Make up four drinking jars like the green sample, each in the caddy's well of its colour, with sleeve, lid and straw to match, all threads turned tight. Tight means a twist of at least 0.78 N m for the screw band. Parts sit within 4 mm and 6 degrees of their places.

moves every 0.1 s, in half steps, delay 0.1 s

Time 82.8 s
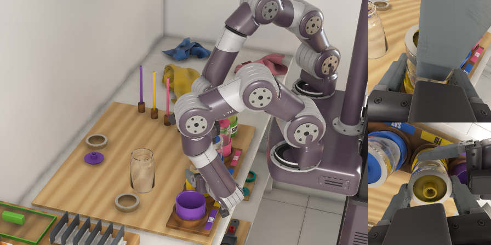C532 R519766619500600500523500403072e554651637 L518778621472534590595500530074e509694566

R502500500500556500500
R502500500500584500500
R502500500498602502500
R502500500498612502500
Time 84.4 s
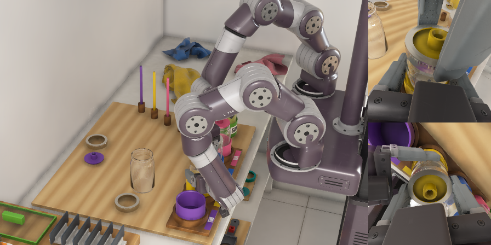C532 R519766619501600500448500585072e553651637 L518778621472534590595500530074e509694566

R502502500498614502500
R502502500498614502500
R502502500498614502500
R502502500498614502500
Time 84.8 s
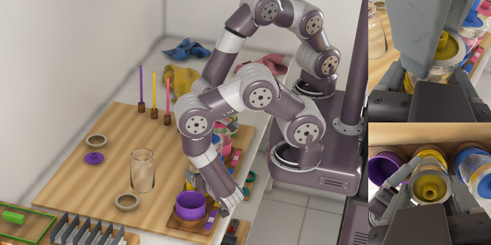C532 R519767619500600500527500596072e553651637 L518778621472534590595500530074e509694566

R502502500498614502500
R502502500498614502500
R502502500498614502500
R502502500498614502500
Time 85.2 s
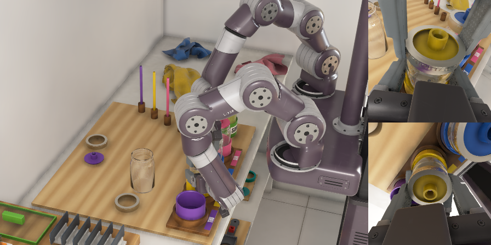C532 R519767619500600500589499545072e553652637 L518778621472534590595500530074e509694566

R502502500498614502500
R502502500498610502500
R502502500498604502500
R502502500498586502500
